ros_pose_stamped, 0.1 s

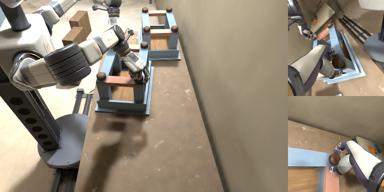R 516 -226 216, -1 0 -100, 73 -69 -1, 53, tips 15 12 124, 24 80 125, 6 80 125, -10 41 62, -22 40 55. L 444 109 217, 0 1 -100, 19 98 1, 52, tips 15 -13 124, 23 -80 125, 6 -81 126, -10 -41 62, -21 -39 56. Camera 380 -898 821, 16 67 -73, 97 -24 -1
right_pose: {position: {x: 0.5156, y: -0.2259, z: 0.2163}, orientation: {x: -0.918, y: -0.396, z: 0.002, w: 0.002}}
right_gripper: {position: 0.0530}
right_thumb: {thumb_x: 0.0146, thumb_y: 0.0121, thumb_z: 0.1242}
right_index: {index_x: 0.0238, index_y: 0.0799, index_z: 0.1254}
right_middle: {middle_x: 0.0061, middle_y: 0.0805, middle_z: 0.1255}
right_ring: {ring_x: -0.0102, ring_y: 0.0406, ring_z: 0.0618}
right_little: {little_x: -0.0222, little_y: 0.0400, little_z: 0.0552}
left_pose: {position: {x: 0.4440, y: 0.1086, z: 0.2167}, orientation: {x: 0.094, y: 0.996, z: 0.003, w: 0.002}}
left_gripper: {position: 0.0524}
left_thumb: {thumb_x: 0.0152, thumb_y: -0.0132, thumb_z: 0.1241}
left_index: {index_x: 0.0234, index_y: -0.0803, index_z: 0.1253}
left_middle: {middle_x: 0.0064, middle_y: -0.0809, middle_z: 0.1256}
left_ring: {ring_x: -0.0096, ring_y: -0.0410, ring_z: 0.0624}
left_little: {little_x: -0.0213, little_y: -0.0391, little_z: 0.0561}

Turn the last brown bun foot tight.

right_pose: {position: {x: 0.5144, y: -0.2265, z: 0.2163}, orientation: {x: -0.816, y: -0.578, z: 0.000, w: 0.005}}
right_gripper: {position: 0.0522}
right_thumb: {thumb_x: 0.0146, thumb_y: 0.0130, thumb_z: 0.1242}
right_index: {index_x: 0.0235, index_y: 0.0798, index_z: 0.1254}
right_middle: {middle_x: 0.0061, middle_y: 0.0807, middle_z: 0.1255}
right_ring: {ring_x: -0.0102, ring_y: 0.0406, ring_z: 0.0638}
right_little: {little_x: -0.0212, little_y: 0.0390, little_z: 0.0592}
left_pose: {position: {x: 0.4427, y: 0.1078, z: 0.2177}, orientation: {x: -0.119, y: 0.993, z: -0.001, w: 0.000}}
left_gripper: {position: 0.0526}
left_thumb: {thumb_x: 0.0156, thumb_y: -0.0126, thumb_z: 0.1241}
left_index: {index_x: 0.0236, index_y: -0.0811, index_z: 0.1253}
left_middle: {middle_x: 0.0063, middle_y: -0.0807, middle_z: 0.1248}
left_ring: {ring_x: -0.0096, ring_y: -0.0410, ring_z: 0.0644}
left_little: {little_x: -0.0213, little_y: -0.0391, little_z: 0.0591}
